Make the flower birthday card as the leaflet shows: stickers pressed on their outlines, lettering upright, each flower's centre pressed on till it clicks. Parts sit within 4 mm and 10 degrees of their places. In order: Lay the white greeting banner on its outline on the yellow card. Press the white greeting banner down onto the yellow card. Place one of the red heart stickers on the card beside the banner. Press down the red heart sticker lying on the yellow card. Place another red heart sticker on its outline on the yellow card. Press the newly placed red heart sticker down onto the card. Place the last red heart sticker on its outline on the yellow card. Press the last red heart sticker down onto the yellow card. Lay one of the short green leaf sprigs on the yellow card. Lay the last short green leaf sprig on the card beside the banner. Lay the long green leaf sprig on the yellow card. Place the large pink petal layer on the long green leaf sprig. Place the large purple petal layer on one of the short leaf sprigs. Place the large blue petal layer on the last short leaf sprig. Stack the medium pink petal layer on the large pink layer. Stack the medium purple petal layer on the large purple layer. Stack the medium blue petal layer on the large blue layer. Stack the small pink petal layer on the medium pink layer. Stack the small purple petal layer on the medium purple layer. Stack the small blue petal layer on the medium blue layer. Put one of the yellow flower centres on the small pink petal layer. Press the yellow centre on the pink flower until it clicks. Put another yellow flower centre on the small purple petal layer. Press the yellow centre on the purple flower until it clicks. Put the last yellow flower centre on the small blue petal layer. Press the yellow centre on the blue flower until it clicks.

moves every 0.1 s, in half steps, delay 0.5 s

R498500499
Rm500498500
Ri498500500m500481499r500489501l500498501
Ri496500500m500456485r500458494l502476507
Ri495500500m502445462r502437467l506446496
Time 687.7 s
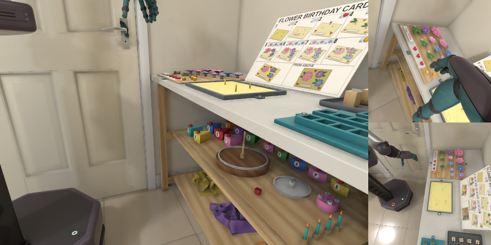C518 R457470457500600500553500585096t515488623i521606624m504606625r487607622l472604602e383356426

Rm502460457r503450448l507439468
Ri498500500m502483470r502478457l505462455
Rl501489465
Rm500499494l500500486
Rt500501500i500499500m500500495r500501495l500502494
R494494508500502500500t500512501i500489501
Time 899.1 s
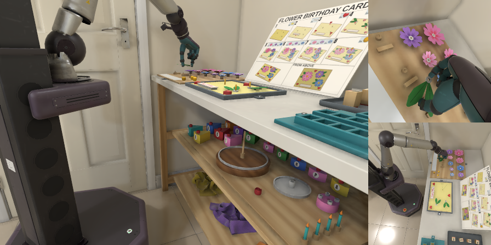C518 R504514525495600497576506565032t515514624i515579626m507544571r490541563l479539557e434416450

R539498410498578499500
R539500412498578499500
R539500412498578499500
R539500412498578499500
R539500412498578499500
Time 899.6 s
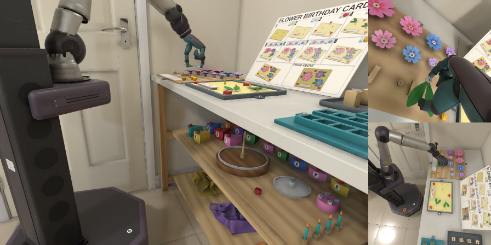C518 R512513506494600500599506512032t515514624i515579626m507544571r490541563l479539557e426415455

R537500411498576499500
R537500411500576500500
R537498411500576500500
R539500412499578502500
R539500412499576502500
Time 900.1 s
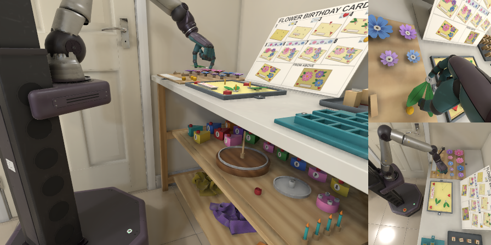C518 R521513487495600503589505456032t515514624i515579626m507544571r490541563l479539557e427417461

R536510418499572502500
R531520424500566500500e562540514
R525528439498554499500e557538510
R518530453498540499500e547532508
R510522472500524500500
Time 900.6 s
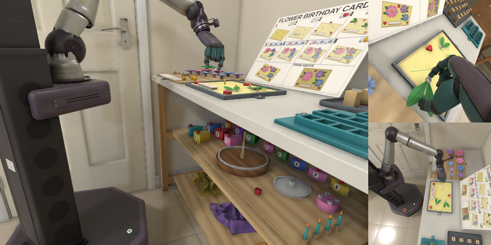C518 R529513468497600505551506414032t515514624i515579626m507544571r490541563l479539557e436423467

R504510486500510500500
hold
hold
hold
R501502503500504500500
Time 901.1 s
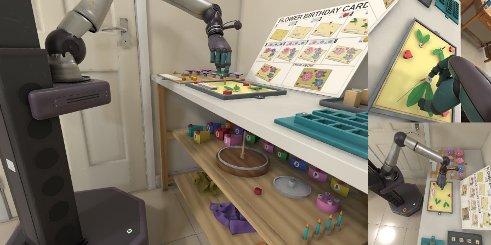C518 R534519456499600505515505401032t515514624i515579626m507544571r490541563l479539557e447430470

R503504503500506500500
R503502503500506500500
R502500501
hold
hold
R498502499
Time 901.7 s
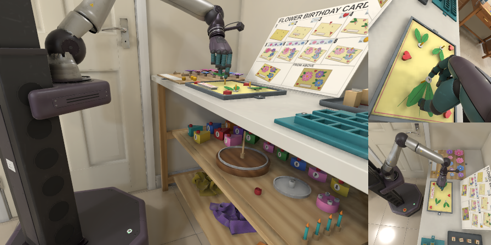C518 R535519456499600505512505401032t515514624i515579626m507544571r490541563l479539557e448431470

R498504499
R498508499
R500512500
R500516500
R498518499
R498516499
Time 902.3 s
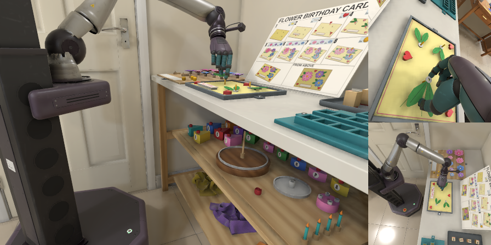C518 R535520456499600505511505401032t515514624i515579626m507544571r490541563l479539557e449432470

R498512499
hold
hold
hold
Rt500503500
